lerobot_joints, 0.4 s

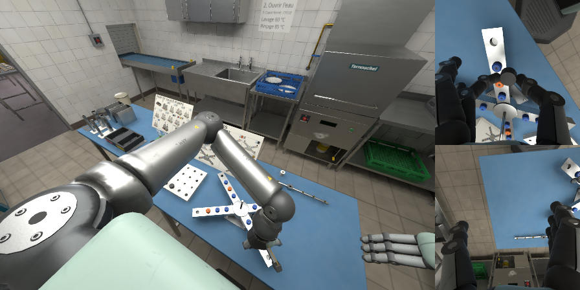R joints 139 62 -133 131 -78 17 63, 397 -324 335, 0 0 -100, 0 100 0, 126, tips 0 -75 145, 23 74 147, 0 74 147, -23 74 147. L joints 83 7 -110 118 -72 -21 155, 328 -20 129, 7 -7 -100, -70 70 -9, 23, tips 0 22 144, 23 -77 145, 0 -18 146, -23 -78 144. Torso joints 914. Base. Head 30 43. Camera 126 39 786, 63 37 -69, 50 -86 0
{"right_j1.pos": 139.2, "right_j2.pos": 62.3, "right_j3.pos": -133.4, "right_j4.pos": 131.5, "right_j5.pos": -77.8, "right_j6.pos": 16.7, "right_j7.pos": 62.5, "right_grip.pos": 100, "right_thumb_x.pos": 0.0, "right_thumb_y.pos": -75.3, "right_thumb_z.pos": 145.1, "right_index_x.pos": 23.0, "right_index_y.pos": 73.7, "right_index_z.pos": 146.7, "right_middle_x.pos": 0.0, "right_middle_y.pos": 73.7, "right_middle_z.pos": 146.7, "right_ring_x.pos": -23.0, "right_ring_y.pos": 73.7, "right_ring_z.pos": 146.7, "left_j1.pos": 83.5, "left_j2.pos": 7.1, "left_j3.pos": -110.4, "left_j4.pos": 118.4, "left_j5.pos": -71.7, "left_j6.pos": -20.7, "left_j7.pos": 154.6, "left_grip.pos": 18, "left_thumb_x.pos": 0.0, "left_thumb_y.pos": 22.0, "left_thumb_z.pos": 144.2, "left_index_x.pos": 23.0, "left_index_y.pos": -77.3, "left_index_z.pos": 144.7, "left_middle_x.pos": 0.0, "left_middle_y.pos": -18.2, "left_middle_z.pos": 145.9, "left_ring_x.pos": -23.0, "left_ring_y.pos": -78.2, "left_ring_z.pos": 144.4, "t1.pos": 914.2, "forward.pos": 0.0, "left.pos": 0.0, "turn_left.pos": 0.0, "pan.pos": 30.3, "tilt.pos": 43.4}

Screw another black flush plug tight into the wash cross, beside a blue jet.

{"right_j1.pos": 139.2, "right_j2.pos": 62.0, "right_j3.pos": -133.3, "right_j4.pos": 131.5, "right_j5.pos": -77.7, "right_j6.pos": 16.8, "right_j7.pos": 62.8, "right_grip.pos": 100, "right_thumb_x.pos": 0.0, "right_thumb_y.pos": -75.3, "right_thumb_z.pos": 145.1, "right_index_x.pos": 23.0, "right_index_y.pos": 73.6, "right_index_z.pos": 146.8, "right_middle_x.pos": 0.0, "right_middle_y.pos": 73.6, "right_middle_z.pos": 146.8, "right_ring_x.pos": -23.0, "right_ring_y.pos": 73.6, "right_ring_z.pos": 146.8, "left_j1.pos": 85.0, "left_j2.pos": -2.8, "left_j3.pos": -110.8, "left_j4.pos": 111.7, "left_j5.pos": -70.4, "left_j6.pos": -17.4, "left_j7.pos": 159.0, "left_grip.pos": 6, "left_thumb_x.pos": 0.0, "left_thumb_y.pos": 13.3, "left_thumb_z.pos": 141.4, "left_index_x.pos": 23.0, "left_index_y.pos": -77.4, "left_index_z.pos": 144.6, "left_middle_x.pos": 0.0, "left_middle_y.pos": -5.3, "left_middle_z.pos": 141.4, "left_ring_x.pos": -23.0, "left_ring_y.pos": -78.3, "left_ring_z.pos": 144.3, "t1.pos": 914.2, "forward.pos": 0.1, "left.pos": 0.0, "turn_left.pos": 0.0, "pan.pos": 30.3, "tilt.pos": 43.4}
